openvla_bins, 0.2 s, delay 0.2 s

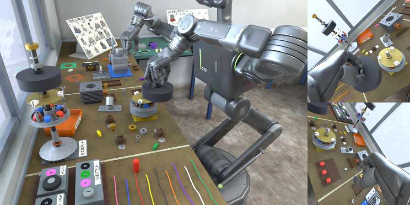R -112 -249 1130, -2 87 50, -63 38 -68, 11, tips 15 28 124, 15 65 125, 6 43 74, -10 40 66, -21 39 59. L 15 -73 820, -2 87 50, 99 -7 16, 19, tips 15 -28 124, 24 -62 125, 6 -63 125, -10 -42 56, -22 -42 51. Base. Camera 555, 1 -87 -50

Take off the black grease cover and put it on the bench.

128 128 128 128 128 128 29 128 128 128 128 128 128 128 128 128 128 128 128 128 128 128 146 146 100 129 141 136 13 128 128 128 128 128 128 128 128 128 128 128 128 128 128 128 128 128 128
